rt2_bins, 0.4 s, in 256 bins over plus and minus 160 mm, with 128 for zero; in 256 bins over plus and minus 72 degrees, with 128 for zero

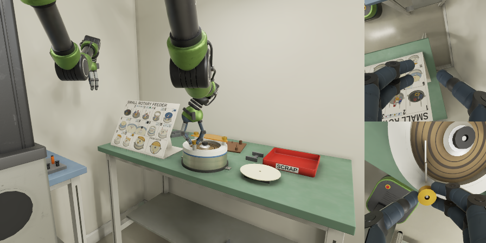R 583 41 134, 4 -4 -100, 65 -76 6, 14, tips 0 -16 145, 12 16 146, -12 14 146. L 531 684 353, 0 0 -100, 35 94 0, 30, tips 0 24 145, 12 -23 146, -12 -23 146. Base. Camera -185 -452 409, 79 57 -20, 58 -81 -1

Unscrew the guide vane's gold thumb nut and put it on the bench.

0 128 127 128 128 129 212 255 128 128 128 128 128 128 128 128 128 128 128 128 128 128 128 195 128 128 128 128 128 128 128 128 128 128 128 128
